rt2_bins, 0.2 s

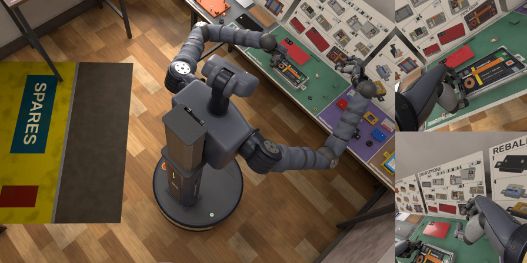R 670 -155 962, 4 83 -56, 100 -6 0, 10, tips 18 29 106, 18 65 108, 7 44 74, -10 40 66, -22 39 59. L 555 64 829, -7 -13 -99, -100 1 7, 12, tips 18 -28 106, 18 -65 108, 7 -44 66, -10 -41 60, -22 -41 54. Base. Camera -410 -322 2164, 30 27 -92, 72 -69 4

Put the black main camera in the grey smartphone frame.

0 128 128 128 128 128 128 229 128 128 128 128 128 128 128 128 128 128 128 128 128 128 128 127 115 137 126 127 111 222 128 128 128 128 128 128 128 128 128 128 128 128 128 128 128 128 128 128
